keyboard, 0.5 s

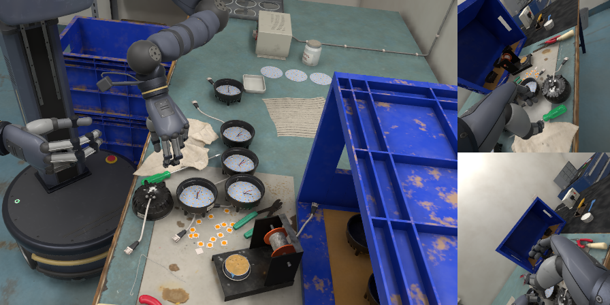R -202 481 568, 86 0 52, 52 0 -86, 35, tips 15 22 124, 23 72 126, 6 72 125, -10 40 66, -22 39 60. L -92 662 713, 0 100 0, -58 0 81, 40, tips 15 -20 124, 24 -74 125, 6 -74 125, -10 -40 66, -21 -40 59. Camera 743, 6 67 74, 100 -9 0

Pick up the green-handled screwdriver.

L> f14
